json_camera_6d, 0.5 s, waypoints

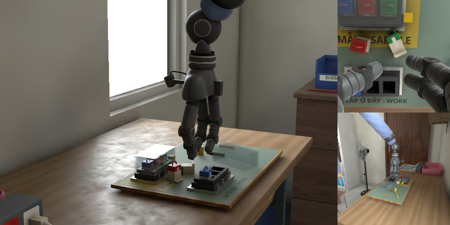R 65 75 1165, -3 97 23, 48 -19 86, 32, tips 0 -28 177, 15 27 178, -15 26 178. Camera 406, 0 -98 -21
{"arm": {"position": [0.065, 0.075, 1.165], "rotation": [-0.878, -0.137, 0.459, 0.478, -0.190, 0.858], "gripper": 0.032, "thumb": [0.000, -0.028, 0.177], "index": [0.015, 0.027, 0.178], "middle": [-0.015, 0.026, 0.178]}}

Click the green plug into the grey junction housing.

{"arm": {"position": [0.050, 0.077, 1.180], "rotation": [-0.937, -0.124, 0.326, 0.344, -0.182, 0.921], "gripper": 0.032, "thumb": [0.000, -0.027, 0.177], "index": [0.015, 0.026, 0.178], "middle": [-0.015, 0.027, 0.178]}}
